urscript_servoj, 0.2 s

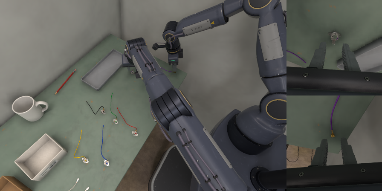R joints 20 48 11 84 139 -68 -10, 471 -340 893, -28 -13 -95, 41 -91 0, 24. L joints -27 90 16 24 -30 59 -13, 651 -194 897, 22 -26 -94, 77 64 0, 30. Torso joints 571. Camera 359 269 1548, 21 -47 -86, -84 -53 8
servoj([0.3499, 0.8338, 0.1969, 1.4664, 2.4193, -1.1872, -0.1787]) # right
rq_move(199) # right
servoj([-0.4676, 1.5760, 0.2755, 0.4257, -0.5235, 1.0248, -0.2225]) # left
rq_move(186) # left
set_torso([0.571])

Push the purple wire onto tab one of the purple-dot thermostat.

servoj([0.3519, 0.8556, 0.1932, 1.4736, 2.4035, -1.1622, -0.1780]) # right
rq_move(220) # right
servoj([-0.4606, 1.5943, 0.2734, 0.4261, -0.5219, 1.0002, -0.2166]) # left
rq_move(193) # left
